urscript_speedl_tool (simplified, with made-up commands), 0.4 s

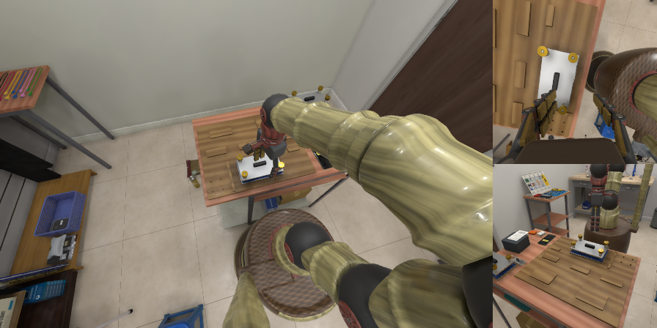R 74 590 314, -1 100 0, 49 1 -87, 80. Camera 760, 0 88 48, 100 0 0

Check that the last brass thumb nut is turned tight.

speedl(in_tool([0.005, 0.014, -0.004, 0.00, 0.00, 0.00]), a=5)
rq_move(101)
